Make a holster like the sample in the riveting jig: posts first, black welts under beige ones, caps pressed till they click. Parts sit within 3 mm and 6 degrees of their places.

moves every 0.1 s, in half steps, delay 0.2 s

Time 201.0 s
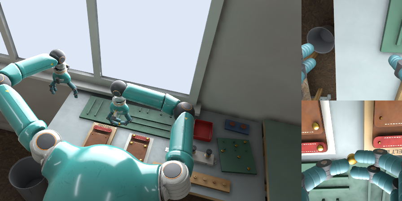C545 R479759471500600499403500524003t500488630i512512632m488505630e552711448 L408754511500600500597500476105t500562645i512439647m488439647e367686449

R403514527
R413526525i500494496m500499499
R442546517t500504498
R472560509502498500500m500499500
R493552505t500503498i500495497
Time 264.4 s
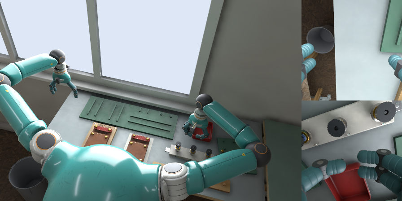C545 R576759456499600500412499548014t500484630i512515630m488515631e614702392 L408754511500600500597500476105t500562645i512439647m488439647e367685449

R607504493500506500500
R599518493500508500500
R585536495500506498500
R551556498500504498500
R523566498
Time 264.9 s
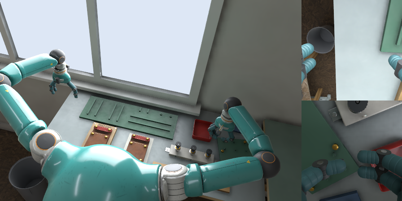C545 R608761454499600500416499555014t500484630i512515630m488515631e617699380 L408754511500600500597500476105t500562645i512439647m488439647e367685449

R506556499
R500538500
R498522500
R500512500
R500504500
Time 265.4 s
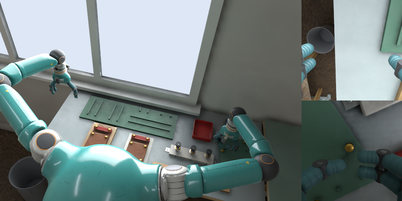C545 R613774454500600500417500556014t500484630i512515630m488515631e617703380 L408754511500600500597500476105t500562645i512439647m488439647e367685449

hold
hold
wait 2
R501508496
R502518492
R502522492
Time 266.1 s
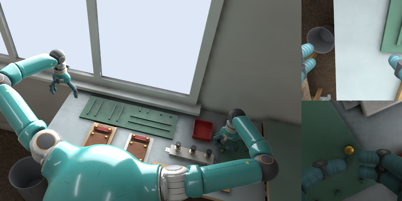C545 R613777454500600500417500556014t500484630i512515630m488515631e617704380 L408754511500600500597500476105t500562645i512439647m488439647e367685449

R503520496
R500514498
R500508500
hold
hold
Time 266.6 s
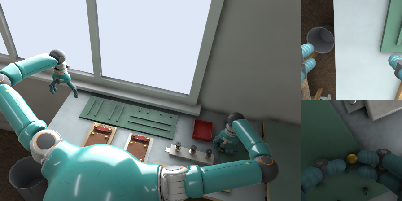C545 R614781453500600500417500556014t500484630i512515630m488515631e617705380 L408754511500600500597500476105t500562645i512439647m488439647e367685449

Rt500504500i500496500m500496500
Rm500495500
Rt500504500i500495500m500495500
Rt500504500i500495500m500495500
Rt500499500i500500501m500495500
Rm500495500
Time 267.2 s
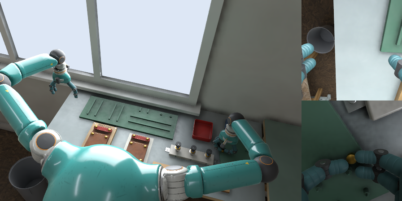C545 R614781453500600500417500556007t500487630i512512630m488511631e617705380 L408754511500600500597500476105t500562645i512439647m488439647e367685449

Rt500501499i500498499m500500499
Rt500504498i500497498m500500499
hold
hold
Ri500496498
hold
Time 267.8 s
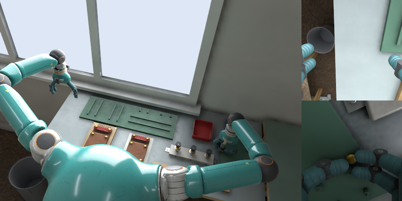C545 R614781453500600500417500556005t500488630i512512631m488507630e617705380 L408754511500600500597500476105t500562645i512439647m488439647e367685449

hold
R500488500
R500472500m500499499
R500446502
R498424502
R482418500500498500500
R460424498498496500500
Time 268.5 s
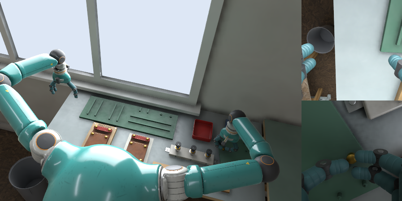C545 R614775453500600500417500556004t500488630i512512631m488506629e617703379 L408754511500600500597500476105t500562645i512439647m488439647e367685449

R427452498498492500500
R404480499500490500500t500504498i500495498e497496516
R394494497500488502500e495498524
R393498497500488502500e496506532
R393500497500490502500e493518544
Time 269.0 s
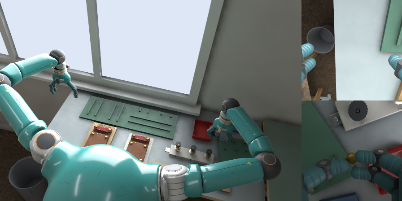C545 R596759452501600500413500550004t500488630i512512631m488506629e616698381 L408754511500600500597500476105t500562645i512439647m488439647e367686449

R393500497500490502500
R393502497500488502500
R393500497500488500500
R393500497500490500500
R393500497500490502500
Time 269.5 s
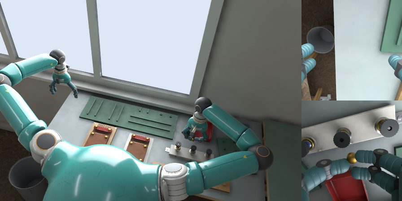C545 R569759451500600500409500541004t500488630i512512632m488506629e614703392 L408754511500600500597500476105t500562645i512439647m488439647e367686449

R393500495500488502500e459516580
R393500497500488500500
R394500497500490500500
R394500497500490502500
R393500497500488502500
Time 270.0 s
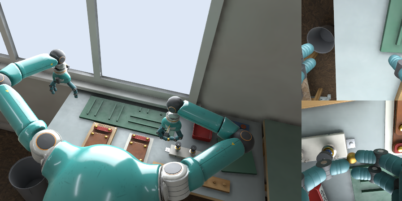C545 R536759450501600500405501530004t500488630i512512632m488506629e600710419 L408754511500600500597500476105t500562645i512439647m488439647e367685449

R393498497500488502500
R393500497500490500500
R394500497500490500500
R393500495500488502500
R393500495502488502500e403494544
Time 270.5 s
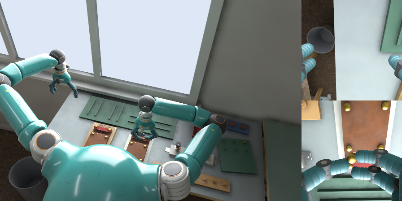C545 R509759449500600500402500522004t500488630i512512632m488506629e582713436 L408754511500600500597500476105t500562645i512439647m488439647e367685449

R394500497502490500500
R392498499500490500500
R393500497500488502500
R394500497502488502500
R394500497502488500500
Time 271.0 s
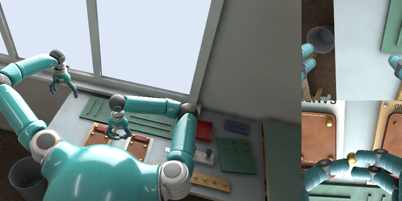C545 R479759448501600500401501511004t500488630i512512632m488506629e553712448 L408754511500600500597500476105t500562645i512439647m488439647e367685449

R395502495500490500500
R403514497500490502500
R417530498502490502500
R445548497
R474558499
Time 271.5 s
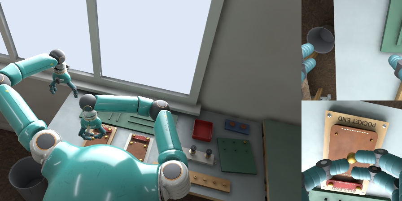C545 R450760447501600499400501500004t500488630i512512632m488506629e524711448 L407754511500600500597500476105t500562645i512439647m488439647e367685449

R492550500e495520497
R500534500
R502520500
R500510500
R500504500
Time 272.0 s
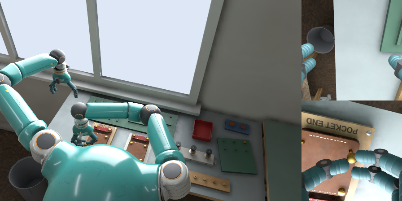C545 R443773447500600500400500498004t500488630i512512632m488506629e517717446 L408754511500600500597500476105t500562645i512439647m488439647e367685449

hold
hold
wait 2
R500502500
R502504498
R502506498
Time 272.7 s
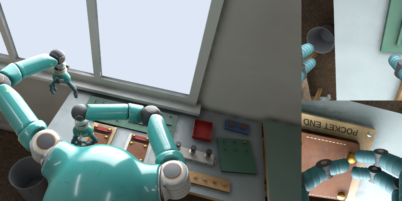C545 R443774447500600500400500498004t500488630i512512632m488506629e517717446 L408754511500600500597500476105t500562645i512439647m488439647e367685449

hold
R500504500
R500506500
R500506500t500502499i500497498
Rt500499500i500499500
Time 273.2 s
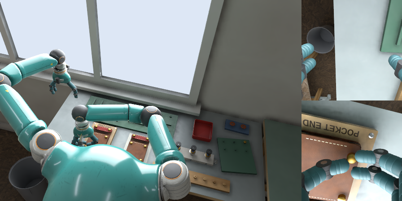C545 R443776447500600500400500498004t500488630i512512632m488506629e518718446 L408754511500600500597500476105t500562645i512439647m488439647e367685449

Rt500498500i500502500m500502500
Rt500497500i500503500m500503500
Rt500496500i500505500m500504500
Rt500498500i500502500m500506501
hold
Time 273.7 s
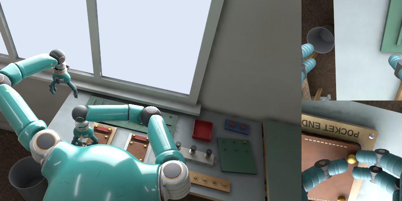C545 R443776447500600500400500498008t500486630i512514631m488508629e518718446 L408754511500600500597500476105t500562645i512439647m488439647e367685449

Ri500499499m500504501
hold
hold
R500498500
R500494500
R498490500
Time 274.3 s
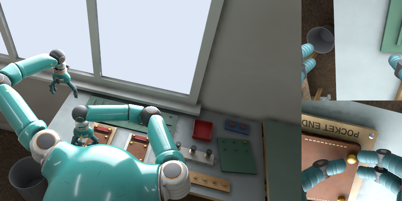C545 R443776447500600500400500498013t500484630i512515631m488514630e518718446 L408754511500600500597500476105t500562645i512439647m488439647e367685449

R496490499
R495494497
R493498496
R493500496
R491500496
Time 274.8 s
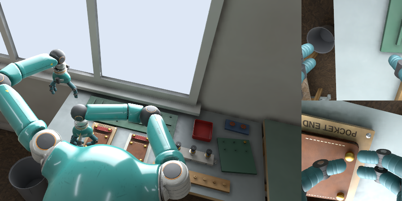C545 R442774446500600500400500498013t500484630i512515631m488514630e517717446 L408754511500600500597500476105t500562645i512439647m488439647e367685449

R491500496
R491500496
R493500496
hold
hold
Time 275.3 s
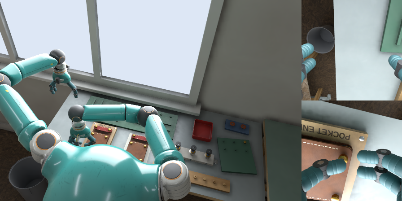C545 R439774445500600500400500498013t500484630i512515631m488514630e514717445 L408754511500600500597500476105t500562645i512439647m488439647e367685449

hold
R500502500
R500504500
R500506500
R500506500
R502508500
R502510500
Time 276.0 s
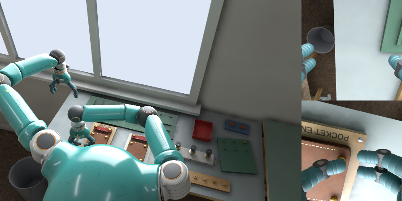C545 R439775445500600500400500498013t500484630i512515631m488514630e514718445 L408754511500600500597500476105t500562645i512439647m488439647e367685449

R502510500
R502512500
R500514500t500498502
R500516500t500497503
R500518500t500497504
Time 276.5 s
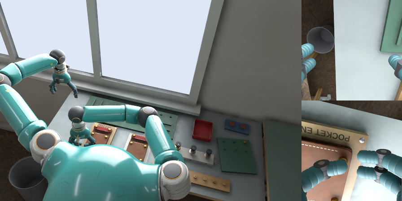C545 R440776445500600500400500498011t500486627i512515631m488514630e514718445 L408754511500600500597500476105t500562645i512439647m488439647e367685449

R500518500t500496506
R500520500t500495507
R500522500t500494508
R498522500t500493509
R498522500
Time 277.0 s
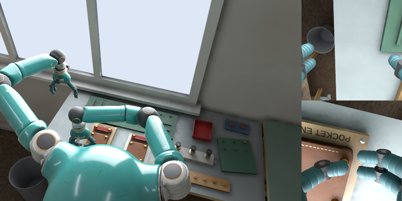C545 R440776445500600500400500498010t500487625i512515631m488514630e514719445 L408754511500600500597500476105t500562645i512439647m488439647e367685449

Rt500492510
Rt500491511
hold
Rt500490512
R500522500t500489512
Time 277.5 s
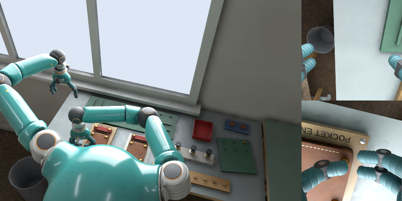C545 R440776445500600501400500498010t500487626i512515631m488514630e514719445 L408754511500600500597500476105t500562645i512439647m488439647e367685449

R500516500t500489512
R500510500t500488512
R500504500
R500500502t500489509
R500498502t500490507
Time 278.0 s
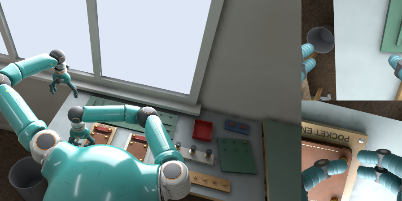C545 R439775445500600501400500498012t500485630i512515631m488514630e514718445 L408754511500600500597500476105t500562645i512439647m488439647e367685449

R502494500t500491504
R502480500t500493502
R506462501t500496500
R518442504t500506495
R538434506t500508493m500501500e536462513
